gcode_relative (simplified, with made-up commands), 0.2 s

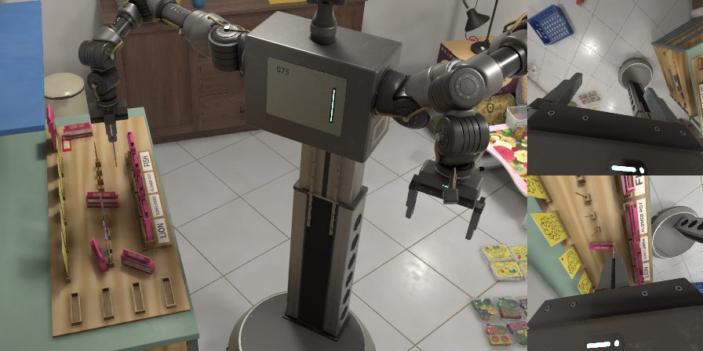R 178 -623 250, 0 0 -100, -69 72 0, 3. L 409 433 572, 0 0 -100, 0 -100 0, 110. Base. Camera 1414 578 1439, -69 -37 -62, -49 87 2

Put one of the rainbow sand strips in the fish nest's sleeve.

T1 G91 G1 X-42.2 Y-20.8 Z0.7 A0.0 B0.0 C0.0 S0.0
